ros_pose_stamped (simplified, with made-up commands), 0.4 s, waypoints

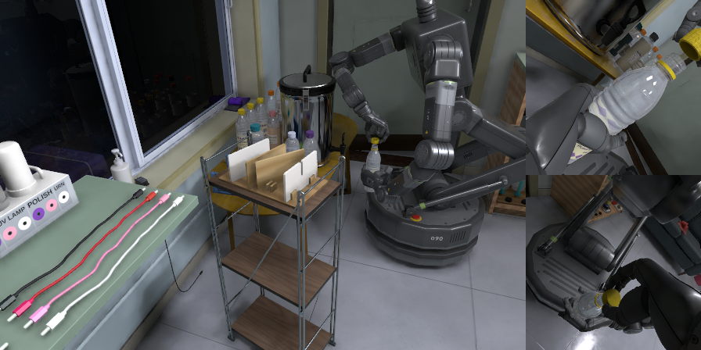R 266 71 573, 1 0 -100, -100 -2 -1, 23, tips 15 27 125, 24 64 125, 6 67 126, -10 43 56, -22 42 51. L 251 38 417, -35 -93 -5, -93 35 -1, 27, tips 16 -22 124, 24 -74 128, 5 -54 117, -13 -56 118, -28 -91 108. Base. Camera 519 1562 1278, 14 -85 -51, -99 -12 -6
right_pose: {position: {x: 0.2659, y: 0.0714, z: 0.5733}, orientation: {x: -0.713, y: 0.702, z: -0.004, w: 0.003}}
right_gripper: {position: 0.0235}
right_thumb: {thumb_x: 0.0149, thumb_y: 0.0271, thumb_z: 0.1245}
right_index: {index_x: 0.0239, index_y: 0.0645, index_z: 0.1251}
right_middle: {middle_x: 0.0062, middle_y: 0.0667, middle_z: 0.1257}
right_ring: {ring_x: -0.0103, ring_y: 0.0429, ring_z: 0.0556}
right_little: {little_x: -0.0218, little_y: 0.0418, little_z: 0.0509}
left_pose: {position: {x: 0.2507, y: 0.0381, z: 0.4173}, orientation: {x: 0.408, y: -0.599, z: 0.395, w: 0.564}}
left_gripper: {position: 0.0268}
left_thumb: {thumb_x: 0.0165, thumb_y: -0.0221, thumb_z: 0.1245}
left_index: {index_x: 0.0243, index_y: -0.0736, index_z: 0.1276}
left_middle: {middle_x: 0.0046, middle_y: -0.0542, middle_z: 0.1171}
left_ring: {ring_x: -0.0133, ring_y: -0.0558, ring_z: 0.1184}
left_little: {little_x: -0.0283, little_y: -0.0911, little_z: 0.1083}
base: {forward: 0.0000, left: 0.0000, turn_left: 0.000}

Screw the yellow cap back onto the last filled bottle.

right_pose: {position: {x: 0.2636, y: 0.0731, z: 0.5613}, orientation: {x: -0.712, y: 0.702, z: -0.005, w: 0.003}}
right_gripper: {position: 0.0078}
right_thumb: {thumb_x: 0.0148, thumb_y: 0.0427, thumb_z: 0.1197}
right_index: {index_x: 0.0229, index_y: 0.0592, index_z: 0.1237}
right_middle: {middle_x: 0.0059, middle_y: 0.0575, middle_z: 0.1224}
right_ring: {ring_x: -0.0106, ring_y: 0.0429, ring_z: 0.0557}
right_little: {little_x: -0.0210, little_y: 0.0410, little_z: 0.0517}
left_pose: {position: {x: 0.2504, y: 0.0401, z: 0.4193}, orientation: {x: 0.411, y: -0.598, z: 0.396, w: 0.562}}
left_gripper: {position: 0.0123}
left_thumb: {thumb_x: 0.0168, thumb_y: -0.0303, thumb_z: 0.1236}
left_index: {index_x: 0.0240, index_y: -0.0703, index_z: 0.1272}
left_middle: {middle_x: 0.0041, middle_y: -0.0496, middle_z: 0.1143}
left_ring: {ring_x: -0.0128, ring_y: -0.0518, ring_z: 0.1169}
left_little: {little_x: -0.0275, little_y: -0.0922, little_z: 0.1083}
base: {forward: -0.0003, left: -0.0001, turn_left: -0.001}
